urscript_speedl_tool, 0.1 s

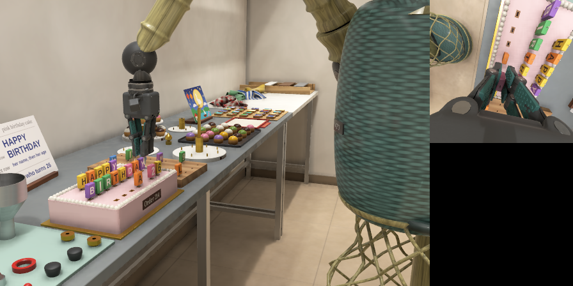R -189 281 1110, 0 100 1, -93 -1 36, 11. Base. Camera 447, 0 23 97, 100 0 0

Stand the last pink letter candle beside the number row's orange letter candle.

speedl(in_tool([0.162, 0.007, 0.003, 0.00, 0.00, 0.00]), a=5)
rq_move(254)
set_base([0.000, 0.000, 0.00])
